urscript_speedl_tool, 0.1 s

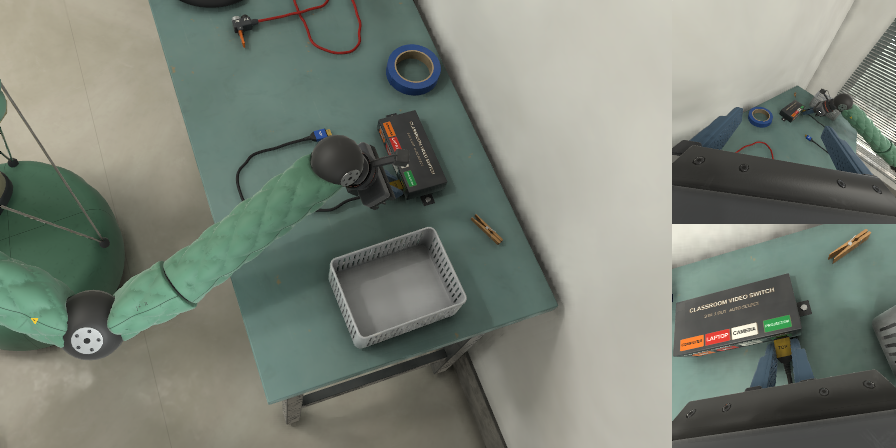R 190 1175 592, 57 80 19, 32 0 -95, 20. L 1 909 1037, 70 28 -66, -66 -13 -74, 110. Camera 1995, 6 92 40, 100 -7 0

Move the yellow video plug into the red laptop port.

speedl(in_tool([-0.028, 0.001, -0.025, 0.00, 0.00, 0.00]), a=5) # right
rq_move(255) # right
speedl(in_tool([0.003, 0.007, -0.002, 0.00, 0.00, 0.00]), a=5) # left
rq_move(0) # left
